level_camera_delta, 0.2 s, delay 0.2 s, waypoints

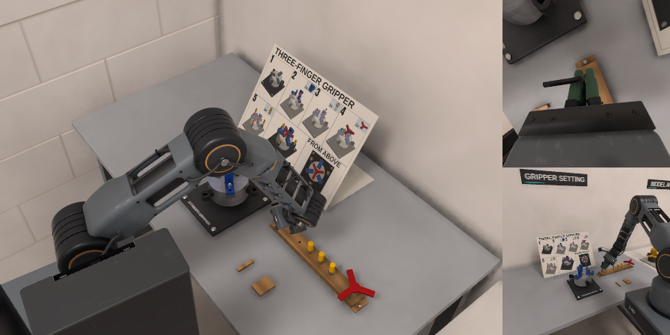R 76 1095 886, -22 82 52, 93 1 37, 5. Base. Camera 1162, -1 72 70, 100 1 0

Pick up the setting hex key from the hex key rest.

R501509501500501500495 B500500500
